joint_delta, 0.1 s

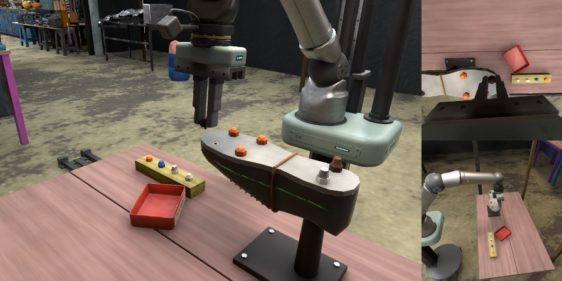R joints 19 37 36 75 -23 70 -165, 650 29 243, 9 1 -100, 4 -100 0, 16. Torso joints 450. Base. Camera 1050 372 430, -71 -59 -40, -64 77 2

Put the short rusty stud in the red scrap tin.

R553450490609496331542484 B500500500
